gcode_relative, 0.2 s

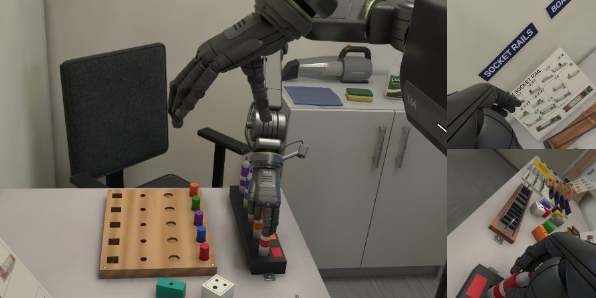R 363 -80 99, -1 0 -100, 15 99 0, 14, tips 13 25 105, 20 51 106, 5 53 105, -8 36 47, -18 35 43. L 530 267 485, 0 0 -100, -100 0 0, 81, tips 13 10 103, 18 -89 104, 3 -90 105, -11 -90 102, -24 -88 86. Base. Camera 621 836 720, -15 -89 -43, -99 13 7

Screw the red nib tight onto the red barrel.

T1 G91 G1 X-0.6 Y-0.5 Z-0.6 A-0.2 B0.1 C-19.0 S0.0
T1 M100 (thumb) -0.1 -2.9 0.4
T1 M100 (index) 0.4 1.1 0.1
T1 M100 (middle) 0.1 1.6 0.2
T1 M100 (ring) -0.5 -1.0 1.3
T1 M100 (little) -0.5 -0.4 1.4
T2 G91 G1 X-0.4 Y-0.8 Z0.3
